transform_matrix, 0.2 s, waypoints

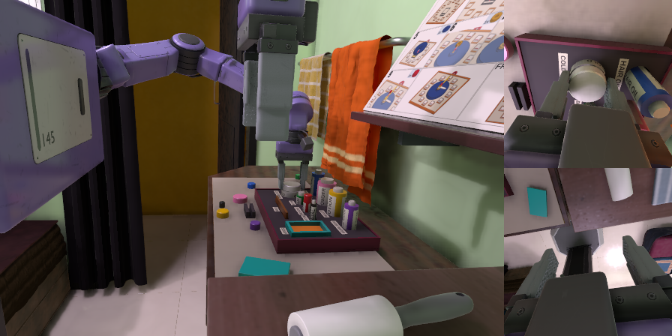R 388 -168 298, 0 0 -100, 0 -100 0, 94. L 568 334 71, 1 0 -100, 99 -10 1, 50. Base. Camera 330 -499 333, 14 96 -25, 99 -14 4
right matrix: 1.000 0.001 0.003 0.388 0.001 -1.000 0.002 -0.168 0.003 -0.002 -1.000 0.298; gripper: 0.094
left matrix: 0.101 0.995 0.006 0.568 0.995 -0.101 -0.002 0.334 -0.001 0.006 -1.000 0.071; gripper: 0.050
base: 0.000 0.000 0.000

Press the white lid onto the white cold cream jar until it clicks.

right matrix: 1.000 0.002 0.001 0.390 0.002 -1.000 0.001 -0.167 0.001 -0.001 -1.000 0.297
left matrix: 0.101 0.995 0.000 0.568 0.995 -0.101 0.001 0.336 0.001 0.000 -1.000 0.050; gripper: 0.041
